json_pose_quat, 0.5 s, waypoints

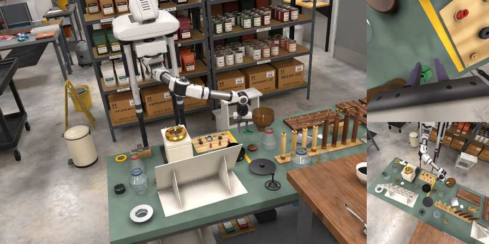R 678 437 45, -1 -1 -100, -36 -93 1, 33. Base. Camera 2341 -200 1117, -87 14 -48, 22 97 -12
{"arm": {"position": [0.678, 0.437, 0.045], "rotation": [0.006, 0.983, -0.185, -0.003], "gripper": 0.033}, "base": [0.000, 0.000, 0.000]}

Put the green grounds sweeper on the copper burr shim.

{"arm": {"position": [0.652, 0.444, 0.046], "rotation": [0.010, 0.802, -0.597, 0.000]}}
